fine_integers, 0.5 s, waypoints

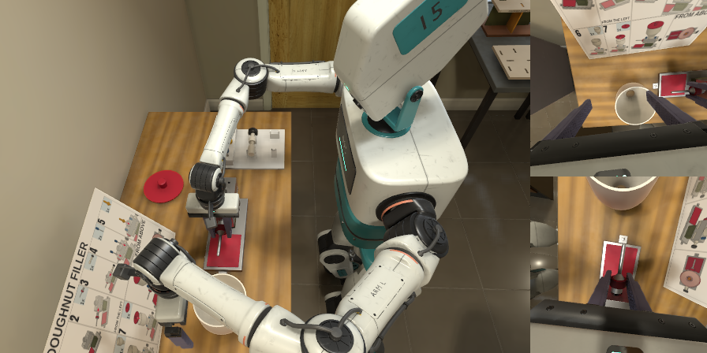R 467 47 921, 0 1 -100, 100 -7 0, 34. L 510 299 1037, 0 0 -100, 0 -100 0, 128. Base. Camera 318 564 1864, 2 -60 -80, -100 3 -4
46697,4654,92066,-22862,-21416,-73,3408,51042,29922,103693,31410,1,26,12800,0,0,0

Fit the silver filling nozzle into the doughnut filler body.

46638,2655,91866,-22891,-21521,-33,0,51008,29958,103778,31420,-5,32,12800,-62,-2,-1
